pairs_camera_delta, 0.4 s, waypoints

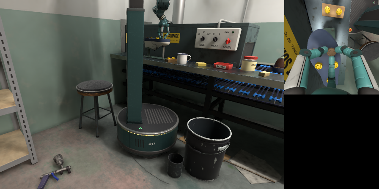R 190 -531 1496, -3 94 35, -97 5 -22, 23, tips 0 -20 151, 17 10 151, -17 10 151. Base. Camera 910, 3 -93 -35

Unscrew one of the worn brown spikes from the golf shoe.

position x=+0 y=+0 z=+0 rotation rx=+1.6 ry=-48.4 rz=-17.9 grip=-1 thumb thumb_x=+0 thumb_y=-1 thumb_z=+0 index index_x=+1 index_y=+0 index_z=+0 middle middle_x=-1 middle_y=+0 middle_z=+0 | base forward=+0 left=+0 turn_left=+0.0
